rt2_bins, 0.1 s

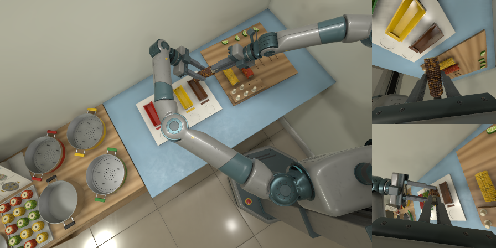R 641 284 229, 24 67 -71, -22 -67 -71, 14. L 660 342 178, -24 -66 -71, 94 -34 -1, 45. Base. Camera 187 499 1086, 26 -1 -96, -27 -96 -7

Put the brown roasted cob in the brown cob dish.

0 127 125 131 128 128 128 255 128 128 128 128 128 128 189 128 128 128
